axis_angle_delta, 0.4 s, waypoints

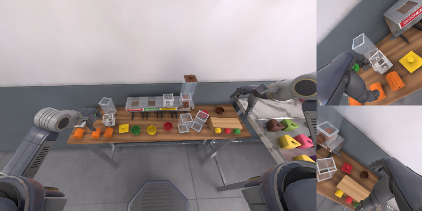R 420 -387 1045, 0 0 -100, 100 0 0, 96, tips 15 -12 123, 21 106 124, 4 106 125, -13 107 122, -28 104 102. L 439 314 911, 0 0 -100, -100 1 0, 59, tips 15 -10 124, 24 -83 125, 6 -84 125, -10 -40 66, -22 -39 60. Base. Camera 110 -3 1420, 65 -3 -76, -4 -100 0

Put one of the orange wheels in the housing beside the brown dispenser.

right position: 0.0 0.0 0.0; rotation: -0.21 -0.97 -0.07 0.1
left position: -1.2 3.9 -4.0; rotation: 0.79 0.34 0.52 0.3; gripper: 5.9; thumb: 0.0 0.0 0.0; index: 0.0 0.1 0.0; middle: 0.0 0.1 0.0; ring: 0.0 0.0 0.0; little: 0.0 0.0 0.0
base: 0.0 0.0 0.0
